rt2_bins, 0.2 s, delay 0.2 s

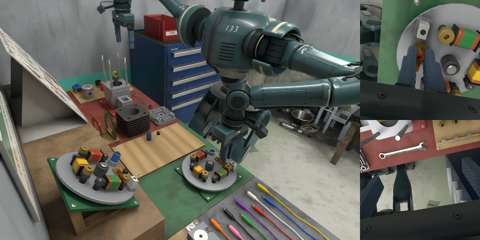R 356 -322 260, 0 0 -100, 0 -100 0, 110. L 342 299 54, 0 0 -100, 100 2 0, 11. Base. Camera 805 614 525, -54 -64 -54, -78 62 5

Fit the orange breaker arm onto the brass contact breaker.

0 128 128 128 128 128 128 0 128 128 120 128 128 128 255 128 128 128
